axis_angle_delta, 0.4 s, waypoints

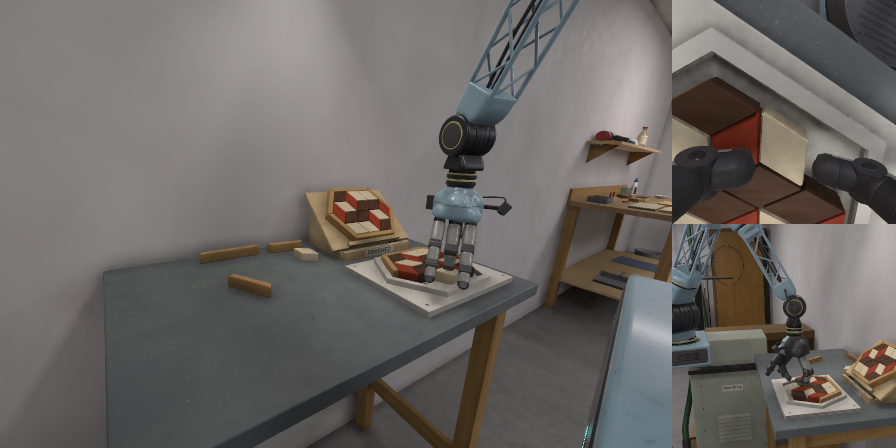R 454 -308 56, -3 -1 -100, -37 93 0, 39, tips 0 -32 158, 30 121 160, 0 30 161, -30 120 160. Base. Camera 183 343 295, 68 -69 -24, -70 -71 7

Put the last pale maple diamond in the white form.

position: 1.7 3.0 5.8; rotation: -0.12 0.12 0.99 7.2; gripper: 4.0; thumb: 0.0 -0.1 0.0; index: 0.0 0.3 -0.3; middle: 0.0 0.0 0.0; ring: 0.0 0.4 -0.3
